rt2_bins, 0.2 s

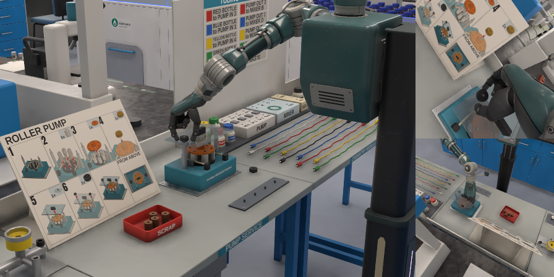R 544 -15 161, -1 -2 -100, 90 44 -2, 19, tips 15 23 124, 15 70 125, 7 44 71, -10 41 63, -22 40 56. Base. Camera -528 1342 768, 56 -76 -33, -81 -59 0

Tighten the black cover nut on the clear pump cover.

0 129 128 128 129 127 173 204 128 128 128 128 128 128 128 128 128 128 128 129 128 128 129 128 128 128
